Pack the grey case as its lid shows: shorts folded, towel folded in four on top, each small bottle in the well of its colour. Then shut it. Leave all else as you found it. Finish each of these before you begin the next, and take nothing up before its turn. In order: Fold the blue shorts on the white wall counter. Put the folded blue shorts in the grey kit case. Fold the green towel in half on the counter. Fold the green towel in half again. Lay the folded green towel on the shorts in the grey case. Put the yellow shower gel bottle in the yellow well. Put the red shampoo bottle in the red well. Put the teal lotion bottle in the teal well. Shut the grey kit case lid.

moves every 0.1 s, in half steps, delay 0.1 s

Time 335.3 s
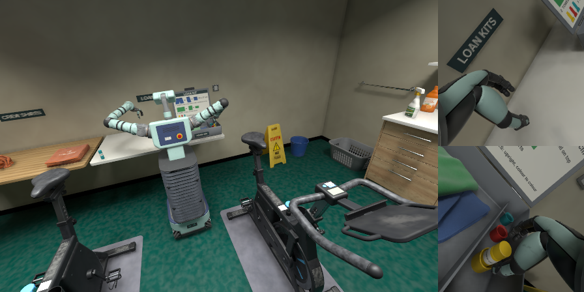C528 R475684741498599512476488596056t513505604i518573605m504573605e504607653 L279643723502599517488517402050t513492604i518429605m503430605e252622625

R469430503500496500500
R446436508500494502500
R429448511500494502500
R421462512500494500500
R422474510500494500500
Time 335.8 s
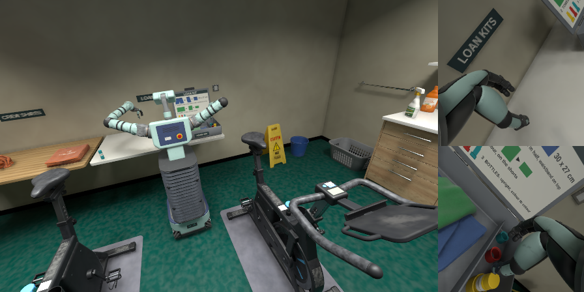C528 R462667743497599511472488595056t513505604i518573605m504573605e502605652 L279643723502598517488517402050t513492604i518429605m503430605e252622625

R424480507
R422484506502496500500
R420488506502494500500
R418490506500494502500
R418490506500496502500
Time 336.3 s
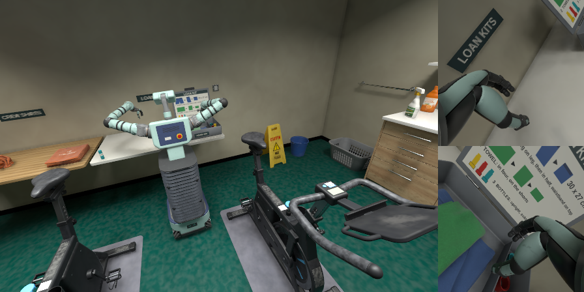C528 R440663746497599511468488594056t513505604i518573605m504573605e503610666 L279643723502598517488517402050t513492604i518429605m503430605e252622625

R418490506502496500500
R416490505502494500500e474556593
R415492503e461552593
R413490503500496500500e450544591
R414492505500494500500e442540586
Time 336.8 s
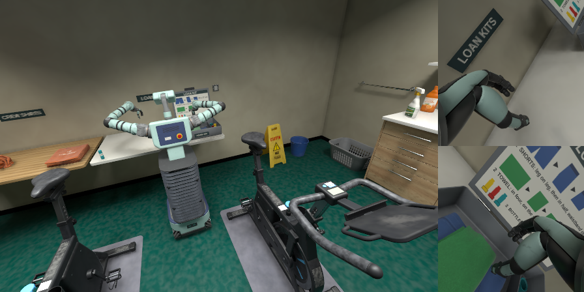C528 R416662748496599511464488593056t513505604i518573605m504573605e497624690 L279643723502599517488517402050t513492604i518429605m503430605e252622625

R418492504
R435492502502496502500
R455492501
R478496499
hold
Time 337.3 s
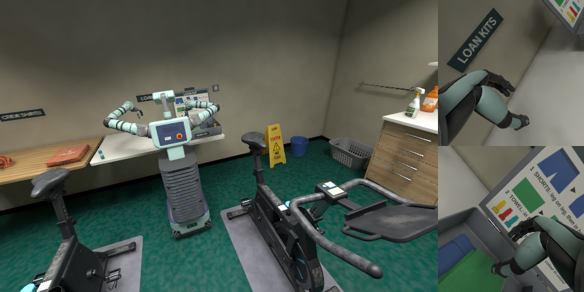C528 R398660749495599511461488591056t513505604i518573605m504573605e483631707 L279643723502598517488517402050t513492604i518429605m503430605e252622625

hold
hold
hold
hold
B500503504
B501513517
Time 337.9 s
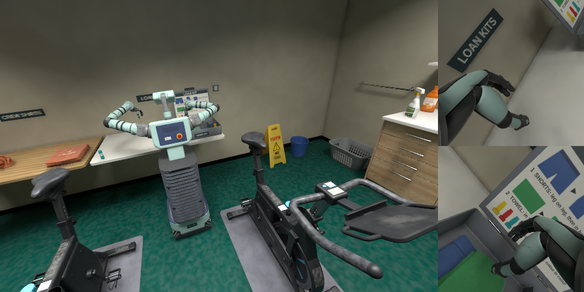C528 R398660749495599511461488591056t513505604i518573605m504573605e482631708 L279643723502598517488517402050t513492604i518429605m503430605e252622625

B502526535
B502537549
B502544558
B502546560
B502542555
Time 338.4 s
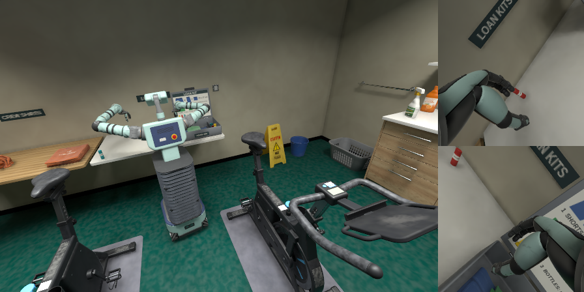C528 R362660745494599510448488585056t513505604i518573605m504573605e451631716 L248643702499599517502517402050t513492604i518429605m503430605e236622600

R511496500500500500500 B501534545
B501522530
B501510514
B504509513
B509517526
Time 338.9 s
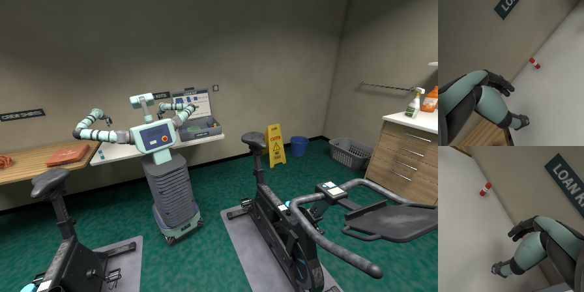C528 R327660734493599510436488576056t513505604i518573605m504573605e421631719 L221643675497598518516518403050t513492604i518429605m503430605e224622574

B513528542
B516536554
B517540560
B517540559
B515534551
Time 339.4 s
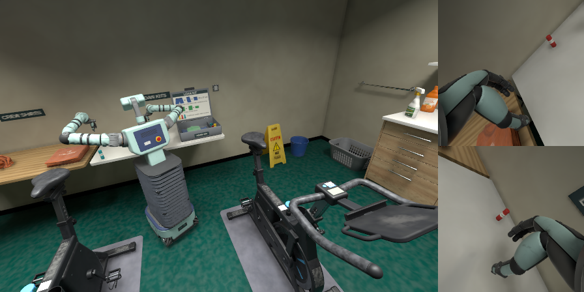C528 R286660724492599508424488564056t513505604i518573605m504573605e380631724 L191644647495599516533517407050t513492604i518429605m503430605e212622547

B512525538
B507514522
hold
hold
hold
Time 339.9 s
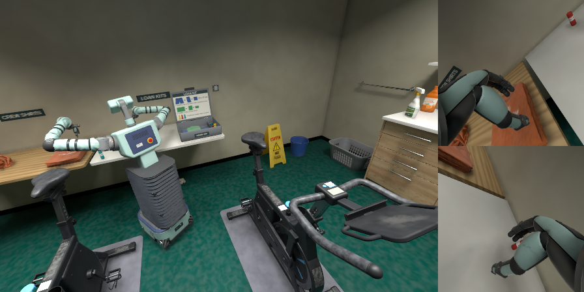C528 R259660711491599507417488555056t513505604i518573605m504573605e353631723 L174643624492598516543517412050t513492604i518429605m503430605e206622527

hold
hold
hold
hold
hold
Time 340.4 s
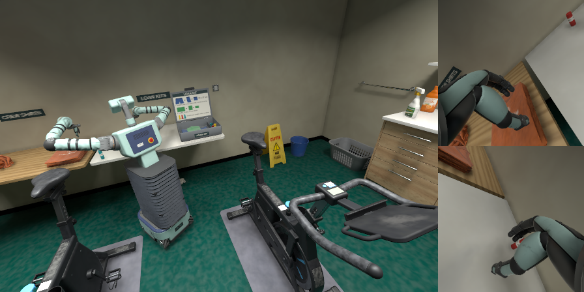C528 R260660711490599507417488555056t513505604i518573605m504573605e353631723 L175643624492598515543517412050t513492604i518429605m503430605e206622528

R495500517500502500500
R484504536500504500500
R473508557500506500500
R466508574501508501500
R462510581501508501500
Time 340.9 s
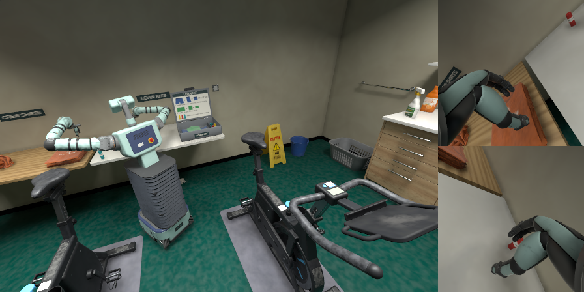C528 R256661719491599507419489557056t513505604i518573605m504573605e351633724 L175643625492598515543517412050t513492604i518429605m503430605e206622528

R463510583501510501500
R465510581501510501500
R465510578501508501500
R465510578501508501500
R466512577503510503500
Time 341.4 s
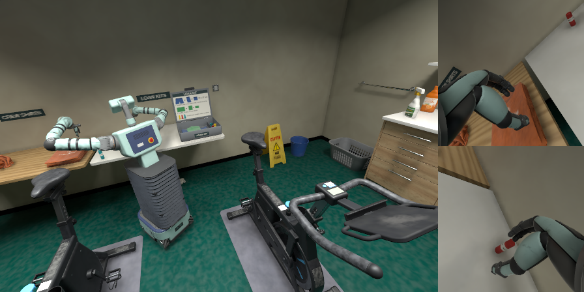C528 R246665742492599507424489564056t513505604i518573605m504573605e341638724 L175643625492598515543517412050t513492604i518429605m503430605e206622528

R467518575503510503500
R468522571503508503500
R472534567501508501500
R476544562503508500500
R480540549
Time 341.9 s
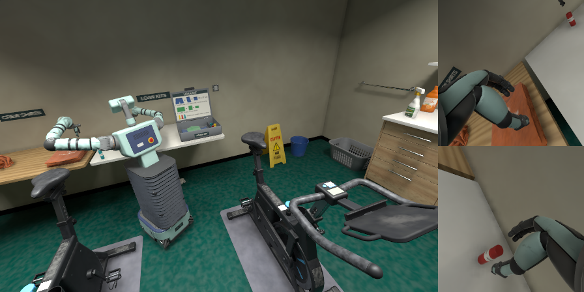C528 R236672763492599507429489570056t513505604i518573605m504573605e327643721 L175643625492598515543517412050t513492604i518429605m503430605e206622528

R486530533503502503500
R495514517503502503500
R502502504
hold
hold
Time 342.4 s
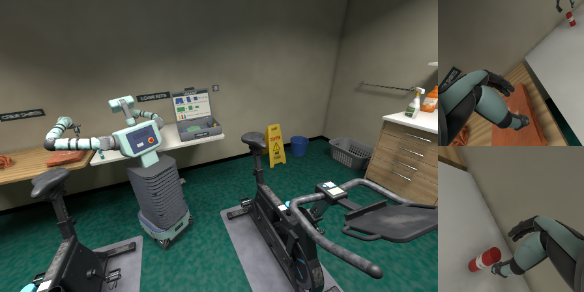C528 R233679772492599509431488571056t513505604i518573605m504573605e320646719 L175643625492598515543517412050t513492604i518429605m503430605e207622528

R503504497
R501512499
R501520499
R503526497
R503530497
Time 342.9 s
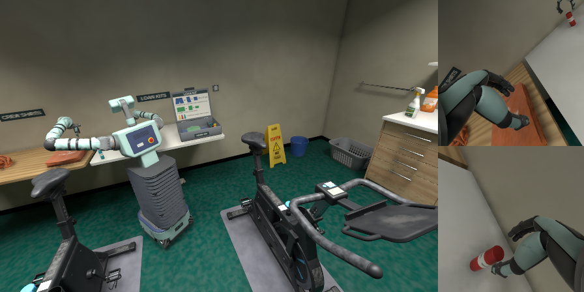C528 R233683772492599509431488571056t513505604i518573605m504573605e320648719 L175643625492598515543517412050t513492604i518429605m503430605e206622528

R504530498
R504522498
R501514499
R501506499
hold
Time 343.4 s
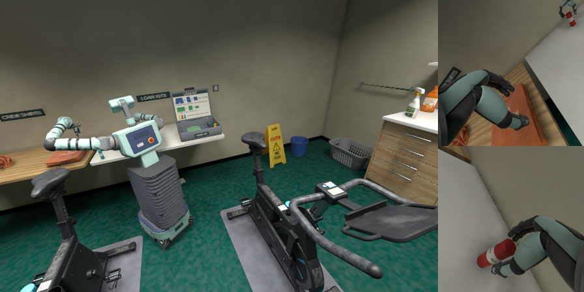C528 R233690772491599509431488571056t513505604i518573605m504573605e320652718 L175643625492598515543517412050t513492604i518429605m503430605e206622528

hold
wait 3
R504496496
hold
hold
hold
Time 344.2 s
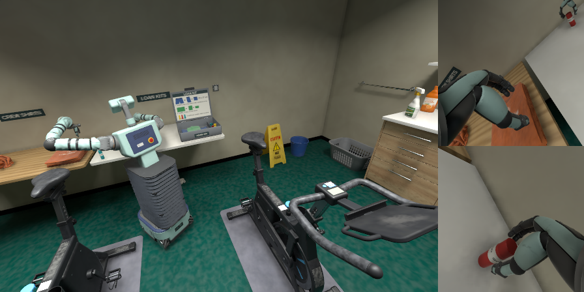C528 R233691771491599509431487571056t513505604i518573605m504573605e320652718 L175643625492598515543517412050t513492604i518429605m503430605e206622528

Rt500506500i500496500m500495500
hold
Rt500506500i500495500m500495500
Rt500505500i500495500m500495500
Rt500504500i500495500m500495500
Rt500504500i500495500m500495500
